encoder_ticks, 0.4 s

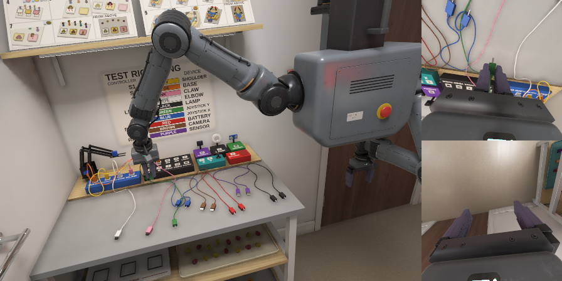R joints -46 -7 8 132 -10 -86 0, 175 -260 691, 0 0 -100, 0 100 0, 94. L joints 7 132 -69 109 -15 24 100, 200 676 926, 15 1 -99, -3 100 0, 15. Torso joints 453. Base. Camera -687 553 1431, 90 -13 -41, -19 -98 -10
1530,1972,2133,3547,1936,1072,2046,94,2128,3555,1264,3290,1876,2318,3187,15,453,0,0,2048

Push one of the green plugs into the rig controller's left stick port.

1530,1972,2133,3547,1936,1072,2046,94,2232,3514,1222,3267,1998,2275,3196,0,453,0,0,2048
